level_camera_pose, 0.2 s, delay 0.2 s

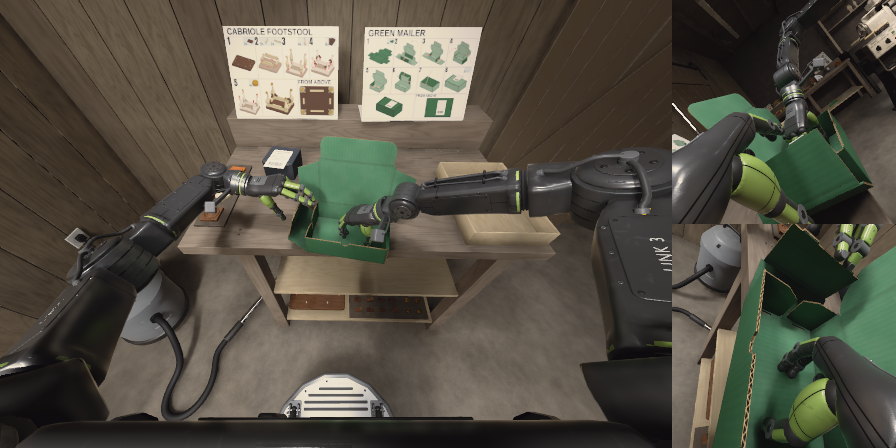R 60 532 408, 1 100 2, -85 0 53, 56, tips 15 12 124, 24 83 125, 6 83 125, -10 40 66, -21 39 60. L -111 444 442, 64 76 -6, -76 64 9, 96, tips 15 12 123, 23 -106 124, 6 -106 126, -10 -40 66, -21 -39 59. Base. Head 0 49. Camera 1409, 0 75 66, 100 0 0
R515633352501600502415500553056t500500500i500500500m500500500r500500500l500500500 L472611360564576494424564509096t500500500i500500500m500500500r500500500l500500500 B500500500 E500500

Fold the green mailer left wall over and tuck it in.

R516636351500600502415500553067t504489500i500499500m500499501l500500499 L472613360565576494425565510096i500499500 E500499
